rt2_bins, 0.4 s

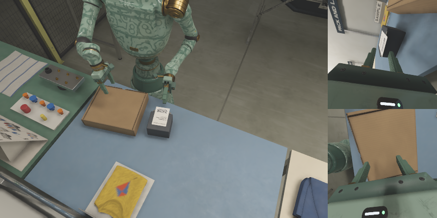R 482 18 169, 12 28 -95, 98 13 16, 75. L 405 302 89, 97 18 -15, -15 -2 -99, 36. Base. Camera 1064 586 1060, -51 -23 -83, -37 93 -3

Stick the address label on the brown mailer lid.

0 128 128 128 128 128 128 80 145 130 121 130 118 128 172 128 128 128
